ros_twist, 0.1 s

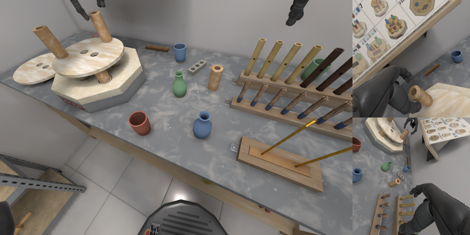R 535 -177 259, 18 -18 -97, 70 71 0, 83, tips 15 -3 124, 24 96 126, 7 96 126, -10 40 66, -21 39 60. L 732 400 231, 17 -5 -98, -95 25 -17, 62, tips 15 -8 125, 23 -85 126, 7 -85 126, -10 -41 66, -21 -39 59. Base. Camera 251 18 360, 54 15 -83, 18 -98 -7

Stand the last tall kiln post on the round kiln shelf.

right_twist: {linear: {x: 0.000, y: -0.003, z: -0.001}, angular: {x: 0.00, y: 0.00, z: 0.00}}
right_gripper: {position: 0.083}
right_thumb: {thumb_x: 0.000, thumb_y: 0.000, thumb_z: 0.000}
right_index: {index_x: 0.000, index_y: 0.000, index_z: 0.000}
right_middle: {middle_x: 0.000, middle_y: 0.000, middle_z: 0.000}
right_ring: {ring_x: 0.000, ring_y: 0.000, ring_z: 0.000}
right_little: {little_x: 0.000, little_y: 0.000, little_z: 0.000}
left_twist: {linear: {x: -0.039, y: -0.117, z: 0.018}, angular: {x: 0.00, y: 0.00, z: 0.00}}
left_gripper: {position: 0.062}
left_thumb: {thumb_x: 0.000, thumb_y: 0.000, thumb_z: 0.000}
left_index: {index_x: 0.000, index_y: 0.000, index_z: 0.000}
left_middle: {middle_x: 0.000, middle_y: 0.000, middle_z: 0.000}
left_ring: {ring_x: 0.000, ring_y: 0.000, ring_z: 0.000}
left_little: {little_x: 0.000, little_y: 0.000, little_z: 0.000}
cmd_vel: {linear: {x: 0.000, y: 0.000}, angular: {z: 0.00}}
